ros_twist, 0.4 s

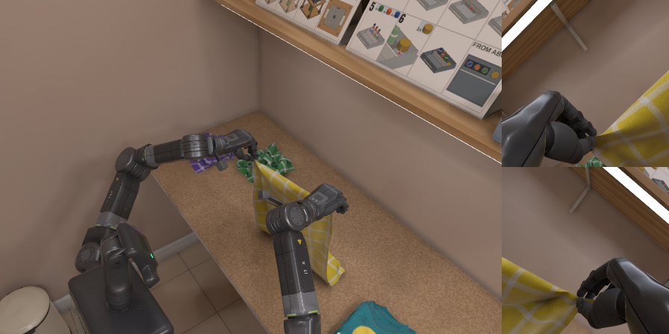R 605 -169 429, 52 5 -85, 85 8 52, 0, tips 17 44 122, 22 59 125, 4 58 125, -12 54 122, -28 56 109. L 603 156 399, 52 -4 -86, -85 7 -52, 0, tips 15 -36 124, 22 -48 125, 4 -46 125, -13 -47 122, -27 -49 109. Base. Camera -4 -640 1239, 45 60 -66, 79 -61 -2

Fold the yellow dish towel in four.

right_twist: {linear: {x: -0.127, y: 0.000, z: -0.112}, angular: {x: -0.01, y: 0.19, z: 0.00}}
right_gripper: {position: 0.000}
right_thumb: {thumb_x: 0.000, thumb_y: 0.000, thumb_z: 0.000}
right_index: {index_x: 0.000, index_y: 0.000, index_z: 0.000}
right_middle: {middle_x: 0.000, middle_y: 0.000, middle_z: 0.000}
right_ring: {ring_x: 0.000, ring_y: 0.000, ring_z: 0.000}
right_little: {little_x: 0.000, little_y: 0.000, little_z: 0.000}
left_twist: {linear: {x: -0.128, y: 0.000, z: -0.112}, angular: {x: 0.01, y: 0.18, z: 0.01}}
left_gripper: {position: 0.000}
left_thumb: {thumb_x: 0.000, thumb_y: 0.000, thumb_z: 0.000}
left_index: {index_x: 0.000, index_y: 0.000, index_z: 0.000}
left_middle: {middle_x: 0.000, middle_y: 0.000, middle_z: 0.000}
left_ring: {ring_x: 0.000, ring_y: 0.000, ring_z: 0.000}
left_little: {little_x: 0.000, little_y: 0.000, little_z: 0.000}
cmd_vel: {linear: {x: 0.000, y: 0.000}, angular: {z: 0.000}}
